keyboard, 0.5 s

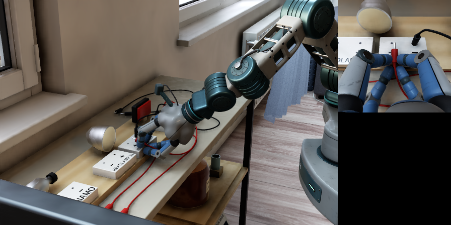R -55 531 1095, -67 68 31, 73 52 45, 15, tips 0 -19 157, 19 0 158, 0 15 155, -14 0 155. Base. Camera 576, 0 37 93, 100 0 0

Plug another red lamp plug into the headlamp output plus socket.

> a2 r19 w2 k3 q4 l7 x14
